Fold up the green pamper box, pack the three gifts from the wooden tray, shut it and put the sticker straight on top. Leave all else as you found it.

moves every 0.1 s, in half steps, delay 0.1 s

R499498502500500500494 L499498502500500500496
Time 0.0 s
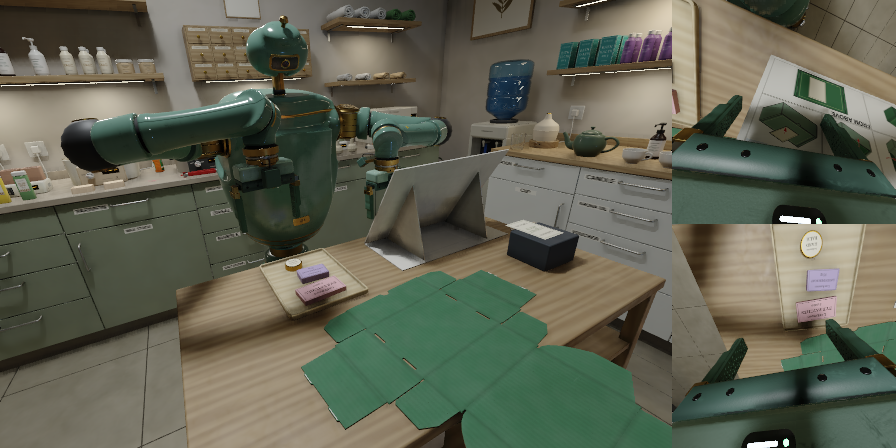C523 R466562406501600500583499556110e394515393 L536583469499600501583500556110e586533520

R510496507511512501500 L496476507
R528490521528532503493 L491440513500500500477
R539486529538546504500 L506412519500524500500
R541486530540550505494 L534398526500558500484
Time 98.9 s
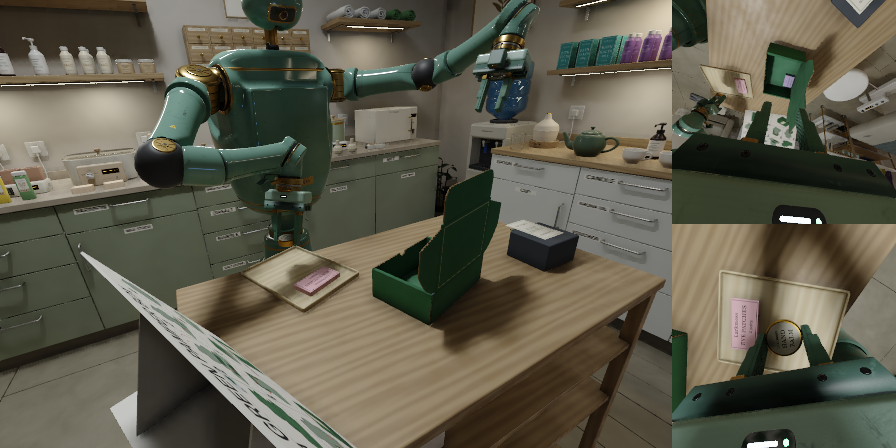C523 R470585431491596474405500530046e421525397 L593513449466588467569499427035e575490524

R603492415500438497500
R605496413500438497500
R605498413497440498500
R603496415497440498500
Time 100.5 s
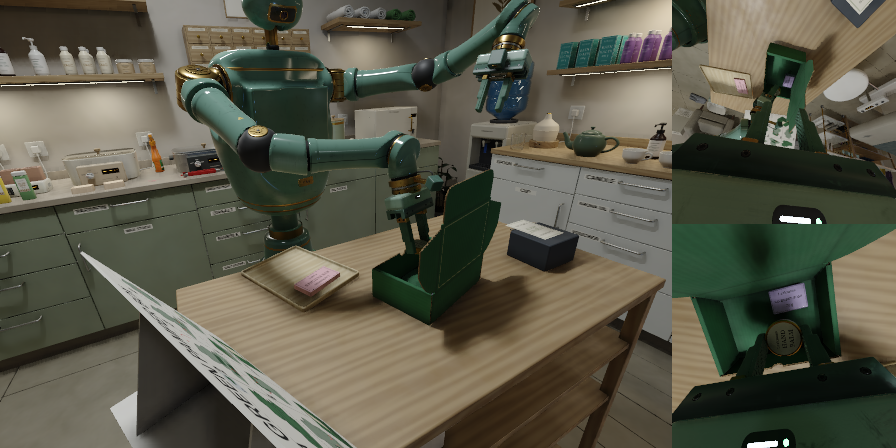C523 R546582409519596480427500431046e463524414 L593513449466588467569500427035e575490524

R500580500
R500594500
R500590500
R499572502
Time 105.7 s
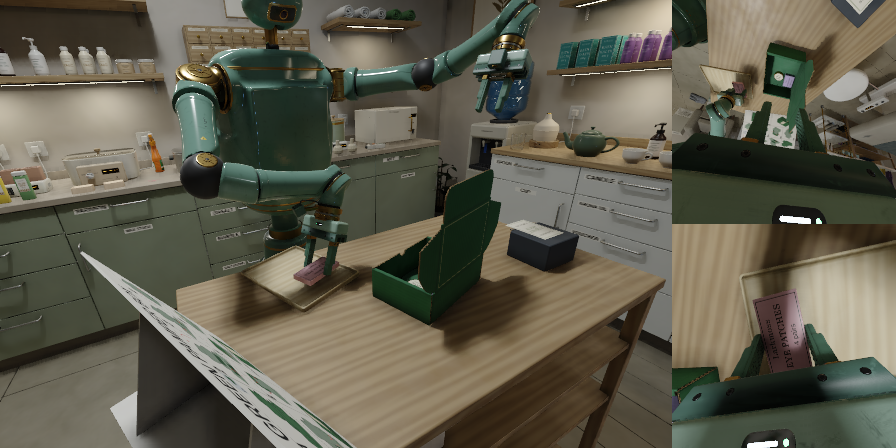C523 R487597420477593470422501562056e435532404 L593513449466588467569500427035e575489524

R540440463499434502500
R549458454500432500500
R557476447500434500500
R564488441498432499500
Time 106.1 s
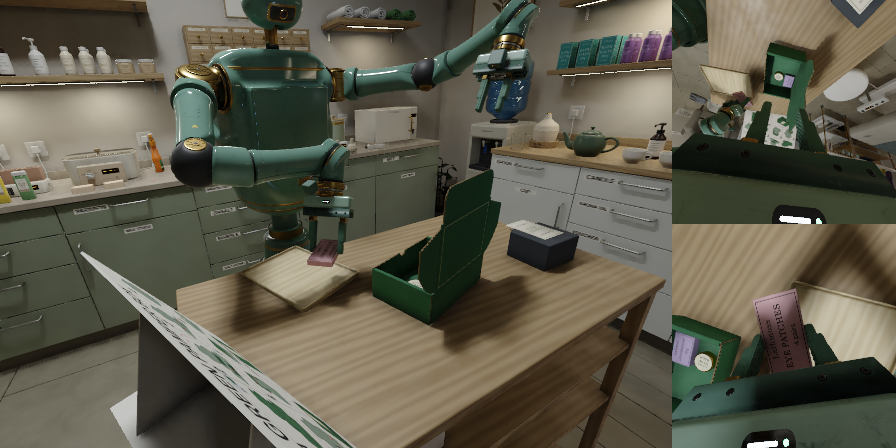C523 R495584413492593463402500521056e434527401 L593513449466588467569500427035e575489524

R567496440498432499500
R567496440498432499500
R567496440498432499500
R569496447500434497500
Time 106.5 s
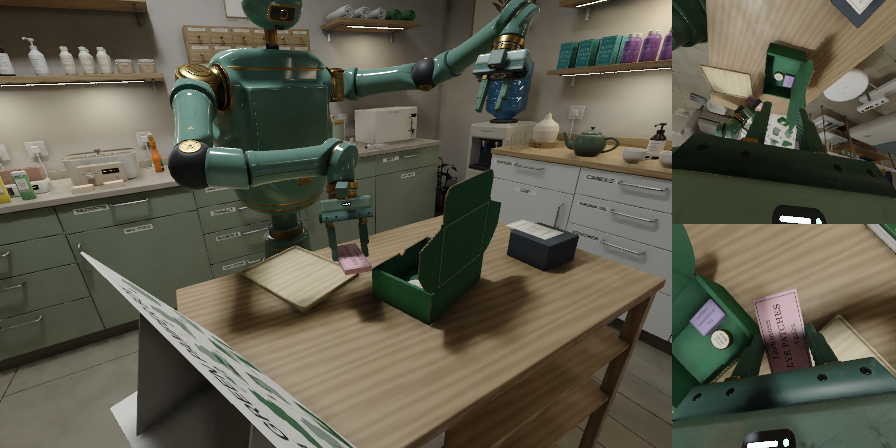C523 R509583400510593464404499471056e433528401 L593513449466588467569500427035e575489524

R578496469500442497500
R590496497500456497500
R601496535498476499500
R607496564
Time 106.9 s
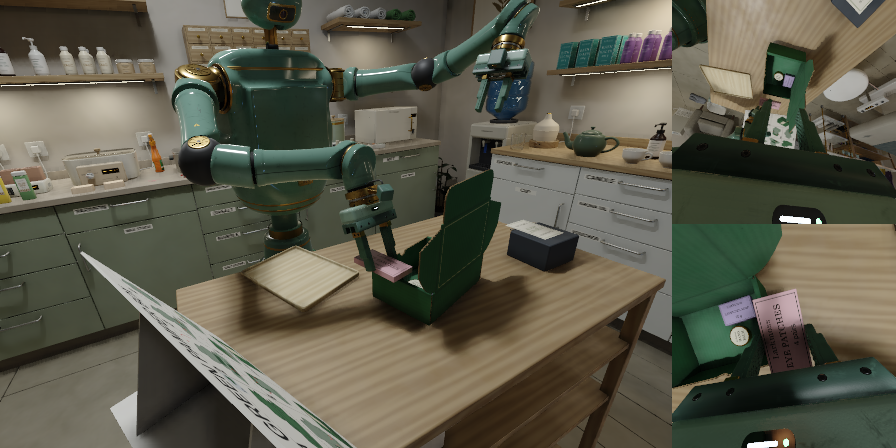C523 R526582393524593472425499434056e440526402 L593512449466588467569499427035e575489524

R609498578
R609498581500500497500
R609498581
R600498577
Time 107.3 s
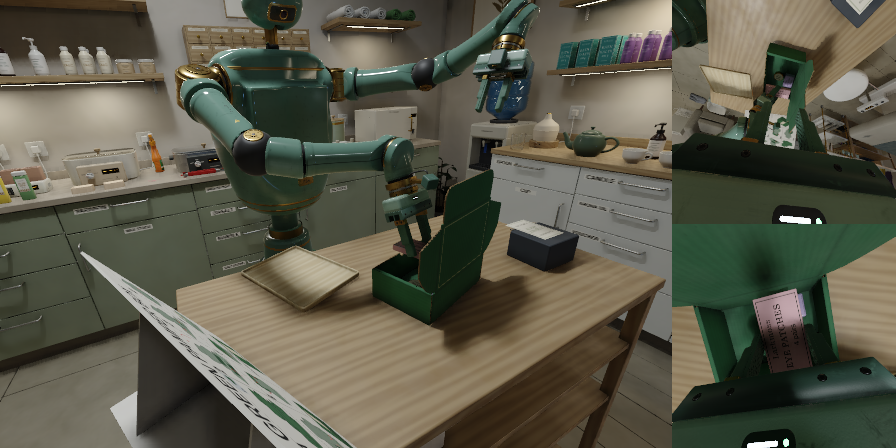C523 R549582408525593472427499431056e463525416 L593513449466588467569500427035e575489524

R563496549
R524496521
hold
hold
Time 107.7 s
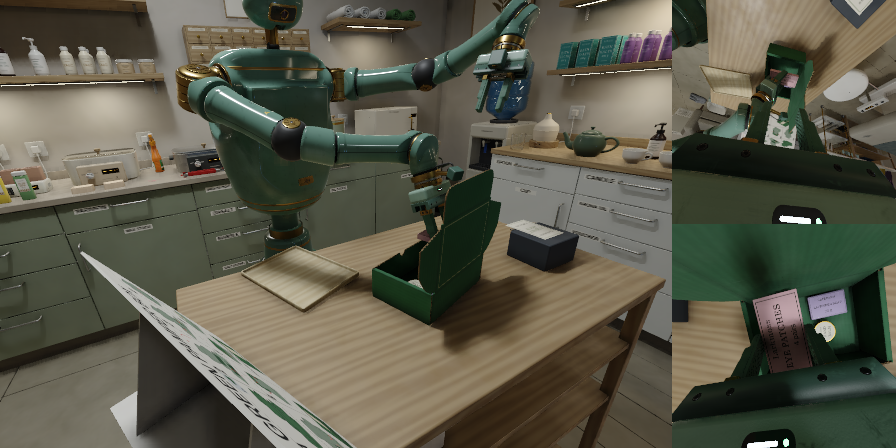C523 R563582419525593472427499431056e477522430 L593513449466588467569500427035e575489524

hold
R500498503 L500502503
Re499506494 L499506502e501510496
Re498512489 L498510499e501516496
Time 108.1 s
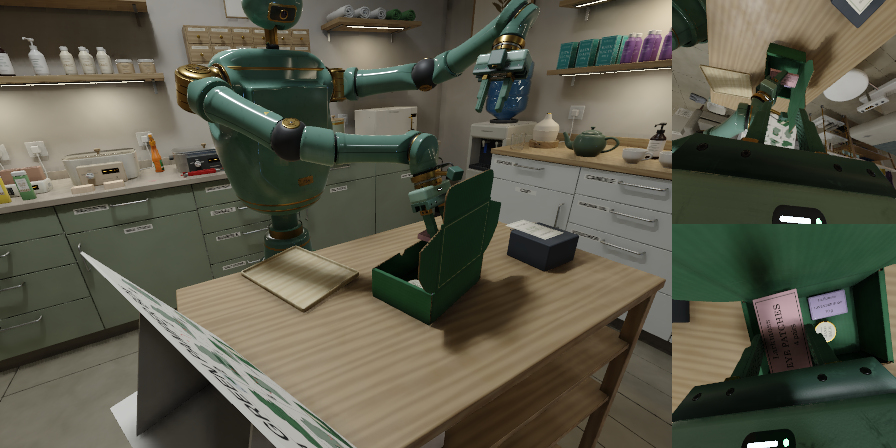C523 R563582419526593472427500431056e477522430 L593513449466588467569500427035e575490524

R498498499e500514487 L498516499e504520498
Re501516486 L500520500e506524499
R499496502e499520484 L500524503e506530499
Re500522483 L499528502502500501500e507534500
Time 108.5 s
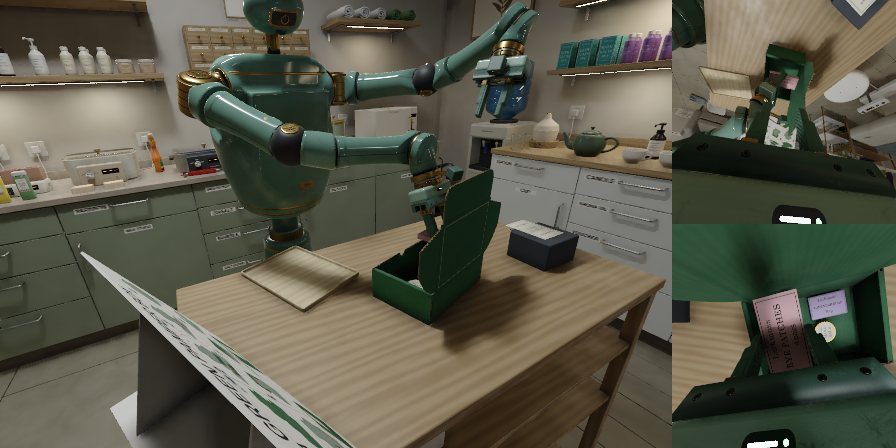C523 R563582419526592472427500431056e477525427 L593516449466588467569500427035e576494524

Re502524481 L500532500e509536502
Re503526480 L500536500e510540503
Re504528481 L500536500e512544504
Re506528479 L498538499e512546504
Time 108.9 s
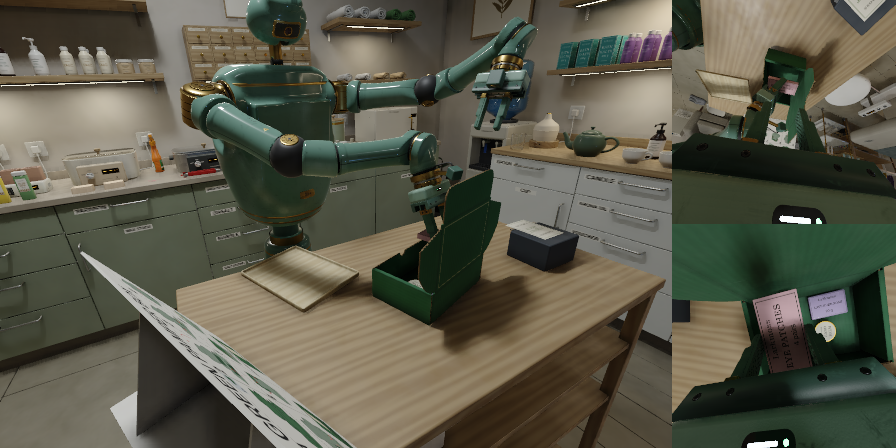C523 R563582419526592472427500431056e477531423 L593524449466588468569501427035e578502524

Re507528480 L498540499e514548505
Re507528480 L500542500e514548505
Re509528482 L499542502e514546505
R500498503e510526483 L499542502e515546506
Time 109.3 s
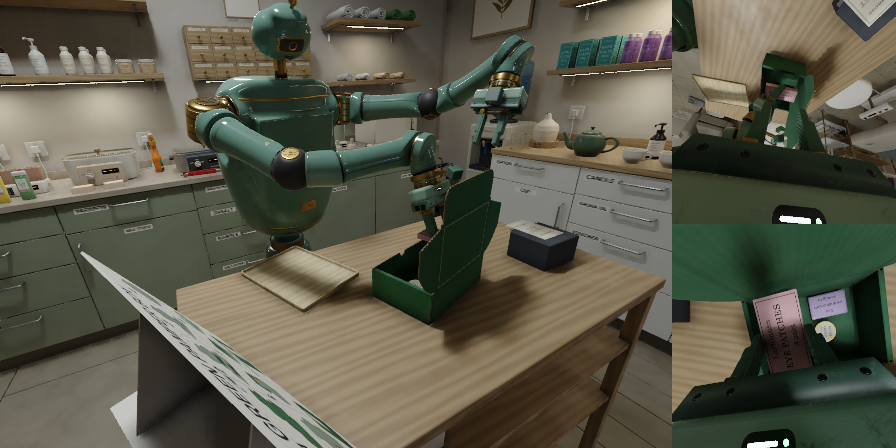C523 R563582419526592472427500431056e478537418 L593533449466588468569501428035e581513525

Re510528483 L499542502e515548506
Re510528483 L500540500e514548505
Re510526483 L500538500e514544505
Re510524483 L497536500e514542505
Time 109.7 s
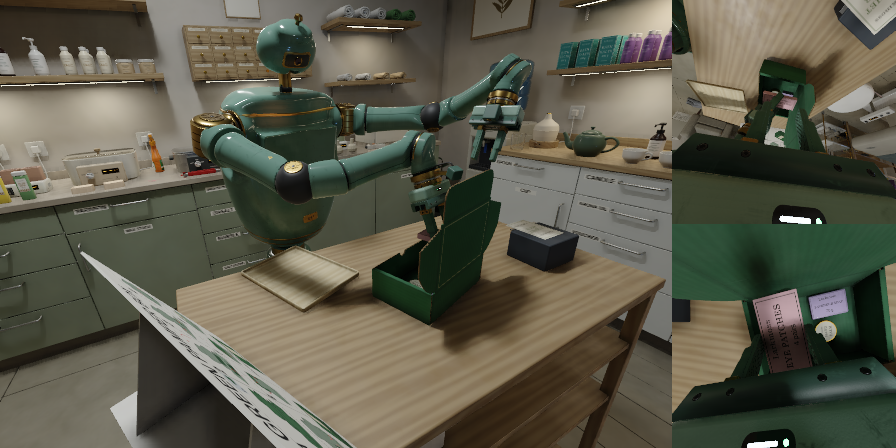C523 R563582419526592472427500431056e480543414 L593543449466588468569501428035e584523526

Re512524484 L497534500e514542505
R500500500e512520484 L499532502e514538505
R500500500e510516487 L499528502e512532504
Re507512490 L499522502498500499500e509526504
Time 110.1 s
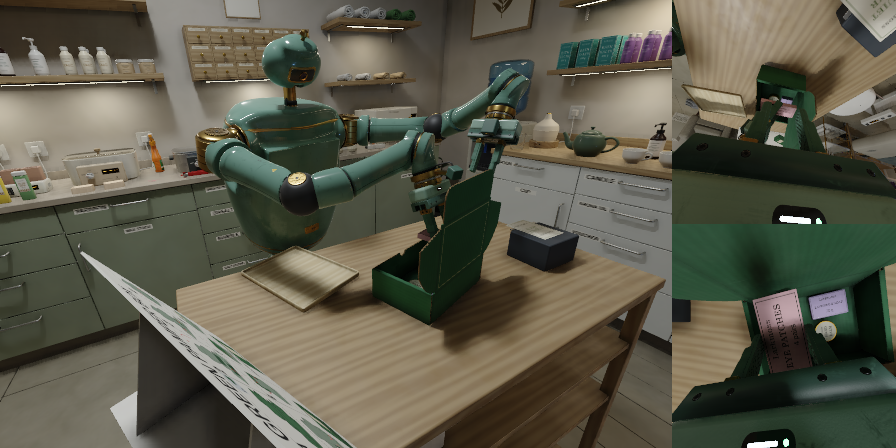C523 R563582419526592472427500431056e482549411 L593551449466588468569501427035e587532527

R497500500e506510492 L499518502e508522503
Re506510492 L499516502e506518502
R500502500 L497512500e506512502
L497506500
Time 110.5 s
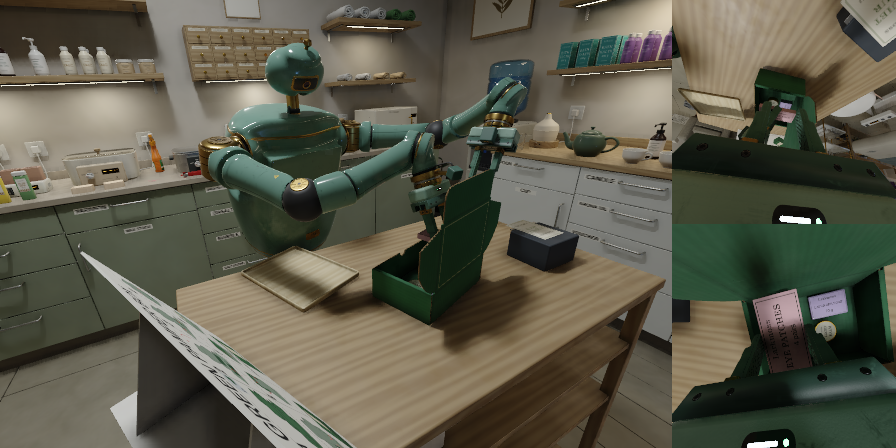C523 R563582419526592472427500431056e484551408 L593555449466588468569500428035e589537528

hold
hold
hold
hold
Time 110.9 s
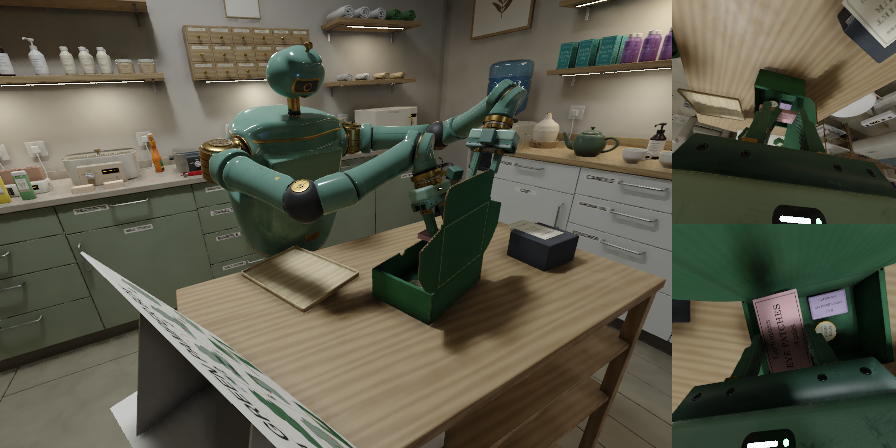C523 R563582419526592472427500431056e484551408 L593556449466588468569500428035e589538528

hold
R501540498500502500500
R504580498503502500500
R504596498
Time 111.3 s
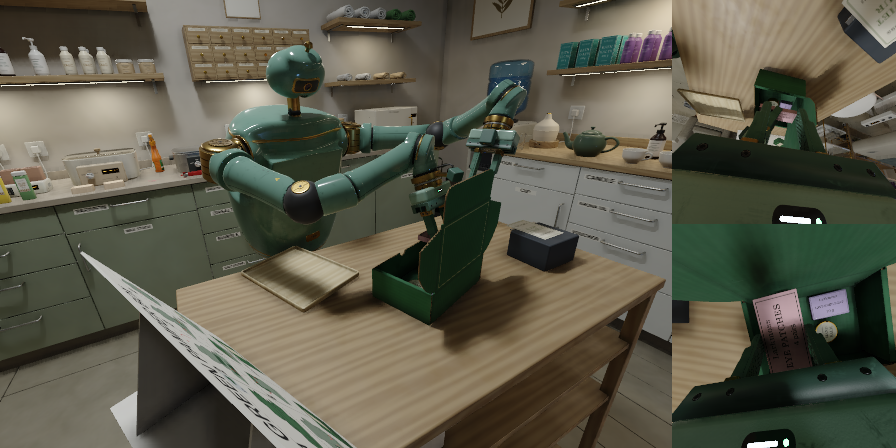C523 R563585419525593472427499432056e484553409 L593556449466588468569500427035e589538528

R502590497
R500574500
R499556502498500499511
R497528500
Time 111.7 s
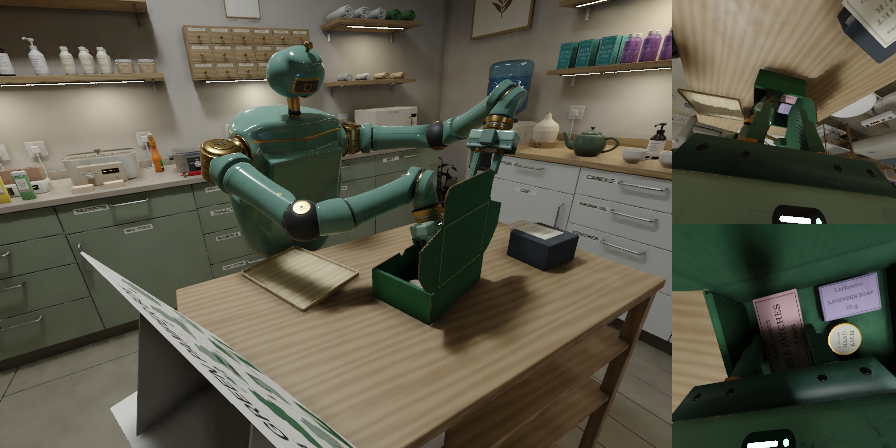C523 R564605418525593473427500432056e482564411 L593556449466588468569500427035e589538528

R497510500
hold
hold
hold
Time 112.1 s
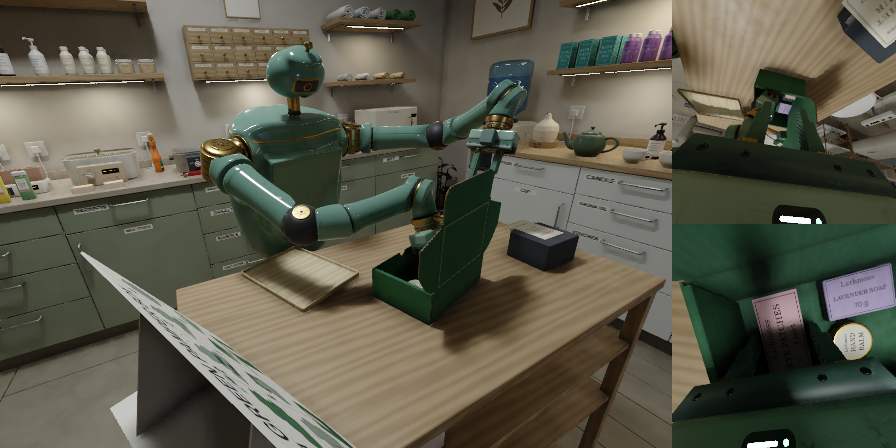C523 R564609418526593472426500432067e481566411 L593556449466588468569500427035e589538528

R499444502 L485496449500502500500
R496388502502500501497 L472496407500504500500
R480374493503506500500 L477496428
R461384486504514498492 L490498473
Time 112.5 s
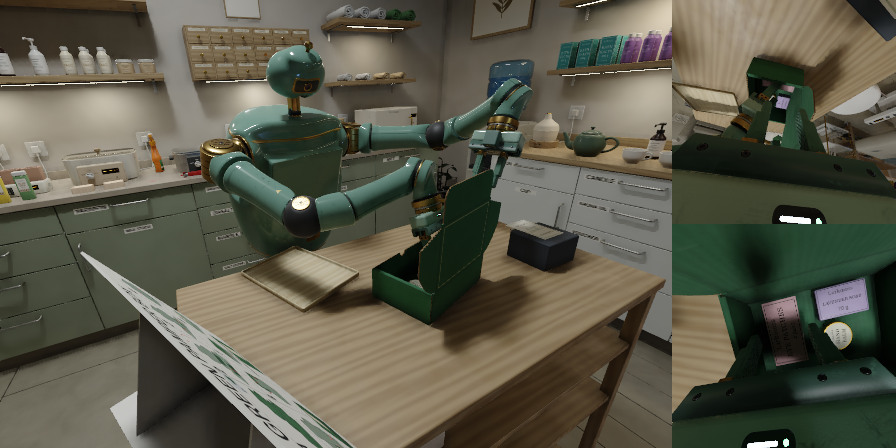C523 R563594418526593473426501432064e482561410 L589556437465588469567501426035e587536519

R431416469507526498500
R403448446510536497493
R391464432511542496500
R387468431512544497492
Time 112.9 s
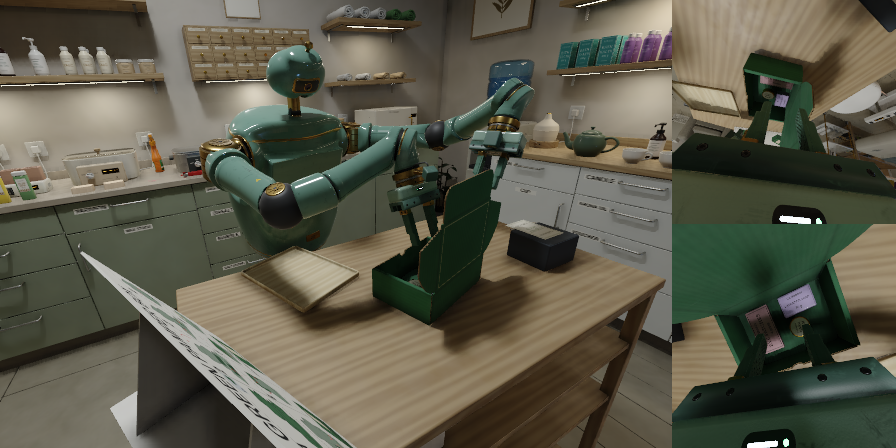C523 R547578409523593473414507449050e474550398 L590556436465588468568500426035e586536515

R387466434512544497500
R392464434515546496497
R420468440524548495500
R454472451532550494500
